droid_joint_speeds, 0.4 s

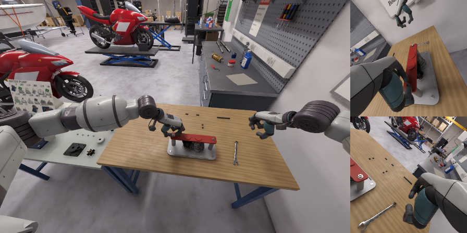R joints 75 81 -70 123 60 -52 34, 593 -364 178, 0 -1 -100, 96 26 -1, 8, tips 24 38 133, 26 78 135, 9 54 93. L joints 80 52 -81 118 71 -51 0, 570 72 113, -1 1 -100, -42 91 1, 6, tips 24 -39 133, 26 -77 136, 8 -55 93. Torso joints 530. Base. Camera 157 10 669, 71 9 -70, 12 -99 0

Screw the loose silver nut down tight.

[0.00, 0.00, 0.00, 0.00, 0.00, 0.00, 0.00, 0.93, 0.000, 0.000, 0.000, 0.000, 0.000, 0.000, 0.000, 0.000, 0.000, -0.27, -0.10, 0.19, 0.30, -1.18, -0.71, 1.89, 0.95, 0.000, 0.000, 0.000, 0.000, 0.000, 0.000, 0.000, 0.000, 0.000, 0.000, 0.000, 0.000, 0.000]
